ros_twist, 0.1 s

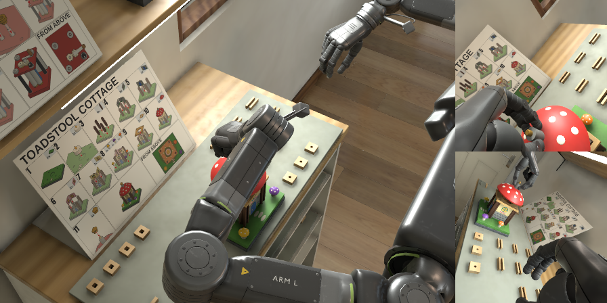R 407 -398 1041, 13 28 -95, 40 86 31, 32, tips 15 24 124, 24 71 125, 7 70 125, -10 41 66, -22 39 59. L 450 5 1064, 0 0 -100, -94 35 0, 10, tips 15 -33 124, 24 -58 125, 6 -58 125, -10 -43 56, -22 -42 51. Base. Camera 41 686 2014, 35 -55 -76, -84 -54 0

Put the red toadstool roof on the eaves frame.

right_twist: {linear: {x: 0.001, y: 0.004, z: 0.001}, angular: {x: 0.00, y: 0.00, z: 0.00}}
right_gripper: {position: 0.032}
right_thumb: {thumb_x: 0.000, thumb_y: 0.000, thumb_z: 0.000}
right_index: {index_x: 0.000, index_y: 0.000, index_z: 0.000}
right_middle: {middle_x: 0.000, middle_y: 0.000, middle_z: 0.000}
right_ring: {ring_x: 0.000, ring_y: 0.000, ring_z: 0.000}
right_little: {little_x: 0.000, little_y: 0.000, little_z: 0.000}
left_twist: {linear: {x: -0.005, y: 0.000, z: -0.010}, angular: {x: 0.00, y: 0.00, z: 0.00}}
left_gripper: {position: 0.000}
left_thumb: {thumb_x: 0.000, thumb_y: 0.000, thumb_z: 0.000}
left_index: {index_x: 0.000, index_y: 0.000, index_z: 0.000}
left_middle: {middle_x: 0.000, middle_y: 0.000, middle_z: 0.000}
left_ring: {ring_x: 0.000, ring_y: 0.000, ring_z: 0.000}
left_little: {little_x: 0.000, little_y: 0.000, little_z: 0.000}
cmd_vel: {linear: {x: 0.000, y: 0.000}, angular: {z: 0.00}}
